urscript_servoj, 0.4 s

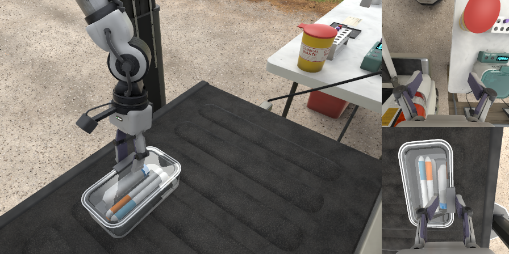R joints 126 45 102 -89 -32 -47, 482 -542 69, 7 -24 -97, -100 0 -7, 44. L joints 124 0 67 0 -56 0, 678 249 232, 0 0 -100, 0 100 0, 96. Torso joints 738. Camera 845 -768 528, -48 57 -67, 76 64 -1
servoj([2.1960, 0.7829, 1.7820, -1.5460, -0.5637, -0.8184]) # right
rq_move(139) # right
servoj([2.1573, 0.0009, 1.1769, -0.0010, -0.9790, 0.0009]) # left
rq_move(0) # left
set_torso([0.738])

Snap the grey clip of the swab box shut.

servoj([2.2883, 0.8201, 1.8247, -1.5419, -0.6356, -0.8486]) # right
rq_move(112) # right
servoj([2.1670, 0.0001, 1.1918, 0.0002, -0.9717, -0.0004]) # left
